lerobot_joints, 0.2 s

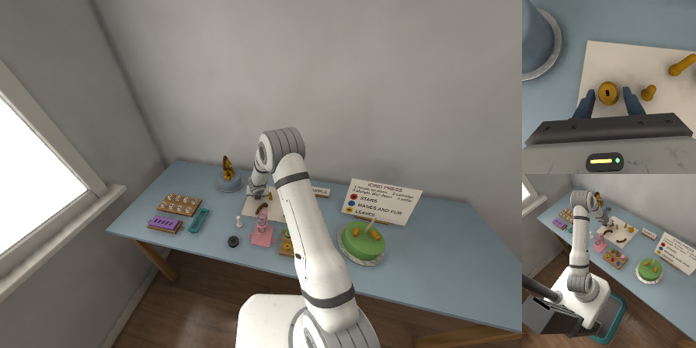R joints -20 49 103 89 -10 108, 670 186 40, 49 1 -87, 1 -100 0, 49. Torso joints 538. Base. Camera 8 152 778, 75 2 -66, 3 -100 0
{"j1.pos": -20.3, "j2.pos": 48.8, "j3.pos": 103.3, "j4.pos": 89.3, "j5.pos": -9.6, "j6.pos": 108.0, "grip.pos": 45, "t1.pos": 538.2, "forward.pos": 0.0, "left.pos": 0.0, "turn_left.pos": 0.0}

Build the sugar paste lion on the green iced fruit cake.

{"j1.pos": -20.2, "j2.pos": 49.7, "j3.pos": 102.6, "j4.pos": 86.9, "j5.pos": -9.5, "j6.pos": 110.4, "grip.pos": 45, "t1.pos": 538.3, "forward.pos": 0.2, "left.pos": 0.0, "turn_left.pos": 0.0}
